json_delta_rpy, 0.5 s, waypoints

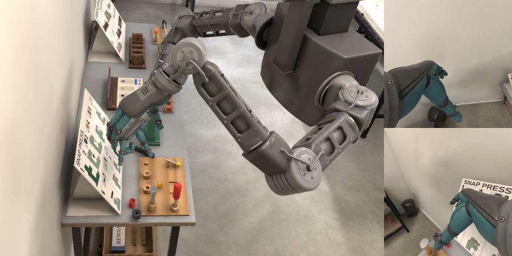R 515 -136 225, 0 63 -77, 99 11 9, 72, tips 15 -12 123, 15 105 124, 6 43 74, -10 40 66. L 633 159 642, 0 0 -100, -100 0 0, 96, tips 15 12 123, 21 -106 124, 4 -106 125, -13 -107 122. Base. Camera 911 862 1319, -39 -65 -65, -90 42 12

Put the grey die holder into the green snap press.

{"right": {"position": {"x": -6.7, "y": 0.2, "z": -6.3}, "rotation": {"roll": 0.6, "pitch": 3.4, "yaw": -1.6}, "thumb": {"thumb_x": -0.2, "thumb_y": 0.3, "thumb_z": 0.1}, "index": {"index_x": 0.8, "index_y": 0.2, "index_z": 0.6}, "middle": {"middle_x": 0.0, "middle_y": 0.0, "middle_z": -0.1}, "ring": {"ring_x": -0.2, "ring_y": 0.2, "ring_z": 0.7}}, "left": {"position": {"x": -0.1, "y": 0.1, "z": -0.1}}, "base": {"forward": 0.0, "left": -0.1, "turn_left": -0.1}}
